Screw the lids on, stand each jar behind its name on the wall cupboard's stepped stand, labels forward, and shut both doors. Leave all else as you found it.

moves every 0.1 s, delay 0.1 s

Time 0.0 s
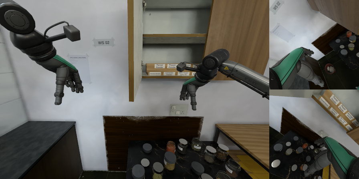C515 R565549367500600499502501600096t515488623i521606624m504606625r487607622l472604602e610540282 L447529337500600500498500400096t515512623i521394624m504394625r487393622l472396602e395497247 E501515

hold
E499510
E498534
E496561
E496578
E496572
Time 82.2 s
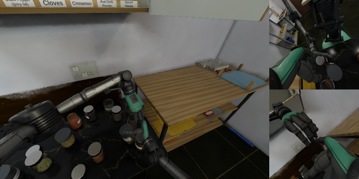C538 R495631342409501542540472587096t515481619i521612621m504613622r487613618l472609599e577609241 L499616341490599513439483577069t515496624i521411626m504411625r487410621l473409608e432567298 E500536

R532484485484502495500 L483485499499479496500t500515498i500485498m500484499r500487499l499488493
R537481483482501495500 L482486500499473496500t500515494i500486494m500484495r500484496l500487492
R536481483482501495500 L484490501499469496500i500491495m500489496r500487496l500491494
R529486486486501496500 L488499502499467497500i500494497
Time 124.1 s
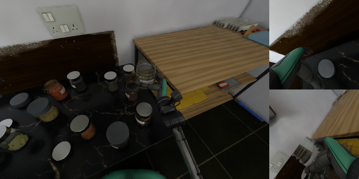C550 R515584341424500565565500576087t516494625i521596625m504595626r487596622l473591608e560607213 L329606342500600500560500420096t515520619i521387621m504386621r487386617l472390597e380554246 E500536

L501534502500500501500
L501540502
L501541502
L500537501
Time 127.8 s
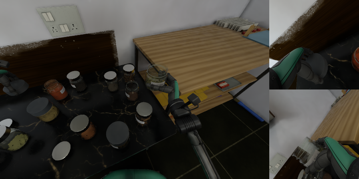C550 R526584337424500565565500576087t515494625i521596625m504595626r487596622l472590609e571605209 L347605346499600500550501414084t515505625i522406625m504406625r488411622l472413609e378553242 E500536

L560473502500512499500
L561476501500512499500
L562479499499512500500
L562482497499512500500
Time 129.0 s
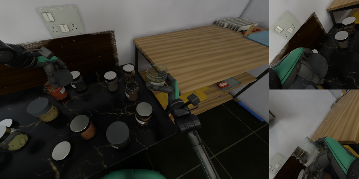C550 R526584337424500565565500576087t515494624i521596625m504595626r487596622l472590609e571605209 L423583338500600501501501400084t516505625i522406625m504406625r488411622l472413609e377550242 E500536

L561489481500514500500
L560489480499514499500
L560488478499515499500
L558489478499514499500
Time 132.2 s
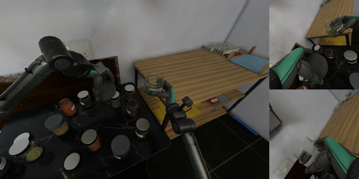C543 R526586350424499565565499576087t514494624i521596625m504595626r487596622l472591609e560610220 L472576333500600501461501408086t515507624i521406625m504406625r487412622l472413609e398570273 E500536

R500489499499500499500e494480497 L500489500e503486493
R500496499e495489497 L500496500e503494495
R500500500
hold
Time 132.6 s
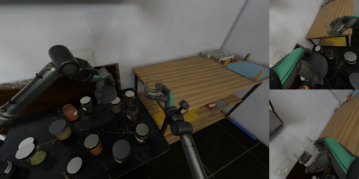C541 R526591354424500565565500576087t515494624i521596625m504595626r487596622l472591609e558611223 L472580337500600500461500408086t515507624i521406625m504406625r487412622l472413609e399573274 E500536

hold
hold
hold
hold
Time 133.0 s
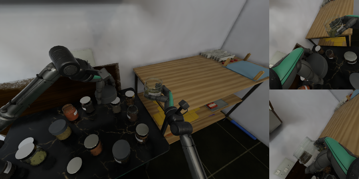C541 R526591353424500565565500576087t515494624i521596625m504595626r487596622l472591609e557611222 L472581337500600500461500408086t515507624i521406625m504406625r487412622l472413609e399573274 E500536

R500505498 L508498500500499500500
R500514496500499500500 L518498500500497500500t501456501m502517499
R499528493500496501500 L534497501500495500500
R498537489501494501500 L547497501500492500500
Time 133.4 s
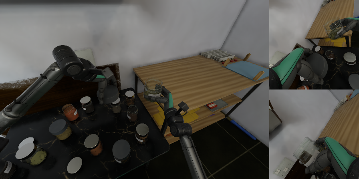C541 R526594353423501564564500577087t515494624i521596625m504595626r487596622l472591609e559611221 L476580337500600500463500407086t515507624i521406625m504406626r487412622l472413609e402573276 E500536

R493544483500492500500 L561500501500490500500
R487545478500490500500 L567504500500489500500
R482538476500488500500 L562509499501490500500
R480529476500488499500 L551512499501491500500
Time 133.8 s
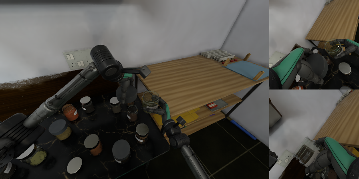C541 R522611346417499555555500583087t515494624i521596625m504595626r487596622l472591609e574609220 L498581337500600500475500403086t515507624i521406625m504406626r487412622l472413609e422574288 E500536

R482516481500491499500 L536512499500493500500
R487508487499494500500 L522509499500495500500
R493502493500496500500 L510505499
hold
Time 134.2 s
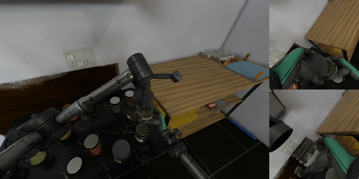C541 R515620338410500544544500590087t515494624i521596625m504595626r487596622l472591609e584606221 L515585337499600500486500401086t515507624i521406625m504406626r487412622l472413609e437575292 E500536

hold
hold
hold
hold
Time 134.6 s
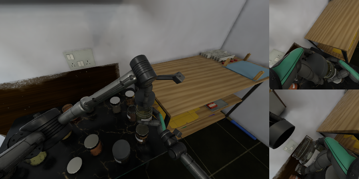C541 R515620337410500543543500590087t515494624i521596625m504595626r487596622l472591609e586605222 L516586337500600500486500401086t515507624i521406625m504406626r487412622l472413609e438575292 E500536

hold
L500505500
L500512500t502456501i498536497
L500520499
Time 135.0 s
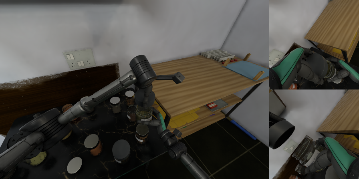C541 R515620337410500543543500590087t515494624i521596625m504595626r487596622l472591609e586605222 L516586337500600500486500401086t515507624i521406625m504406626r487412622l472413609e438576292 E500536

L500524499
L500522500
L499516500e494504496
L499508500
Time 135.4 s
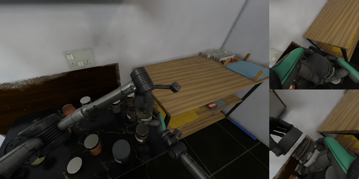C541 R515620337410500543543500590087t515494624i521596625m504595626r487596622l472591609e586605222 L516596337500600500486500401085t516507624i521406625m504406626r487412622l472413609e436579290 E500536

hold
hold
hold
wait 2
Le494489506
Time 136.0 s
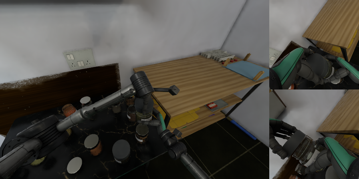C541 R515620337410500543543500590087t515494624i521596625m504595626r487596622l472591609e586605222 L516598337500600500486500401085t516507624i521406625m504406626r487412622l472413609e435580289 E500536

L501499500e488478512
Le486472514
L500499500e488472512
Le490474510
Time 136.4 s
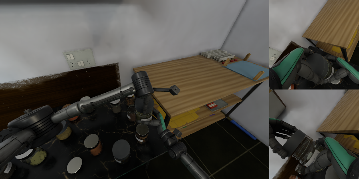C541 R515620337410500543543500590087t515494624i521596625m504595626r487596622l472591609e586605222 L516598337499600500486500401085t516507624i521406625m504406626r487412622l472413609e432572293 E500536

hold
hold
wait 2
L500500500
L501500502
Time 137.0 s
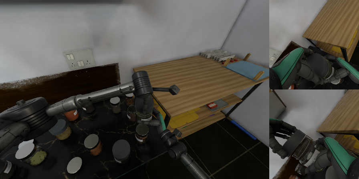C541 R515620337410500543543500590087t515494624i521596625m504595626r487596622l472591609e586605222 L516598337500600500486500401085t516507624i521406625m504406626r487412622l472413609e429566295 E500536

L501501502
L501503501
L500505500
L500506500
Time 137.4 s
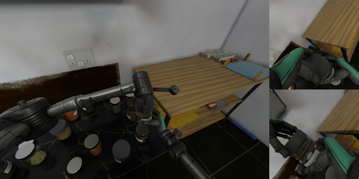C541 R515620337410500543543500590087t515494624i521596625m504595626r487596622l472591609e586605222 L516599337500600500486500401085t516507624i521406625m504406626r487412622l472413609e430566295 E500536

L499506500
L500505500
L500505499
L500505499
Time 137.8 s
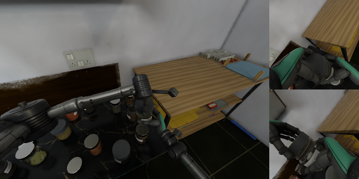C541 R515620337410500543543500590087t515494624i521596625m504595626r487596622l472591609e586605222 L516601337500600500486500401085t516507624i521406625m504406626r487412622l472413609e429567295 E500536

L500505499t500456501m500517499r501505500
L500505500
L500506500
L500506499
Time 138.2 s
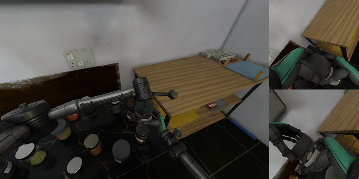C541 R515620337410500543543500590087t515494624i521596625m504595626r487596622l472591609e586605222 L516604337500600500486500401085t516507624i521406625m504406626r487412622l472413609e429568294 E500536

L500505499
L500504499e499498501
L500503500
L500503500
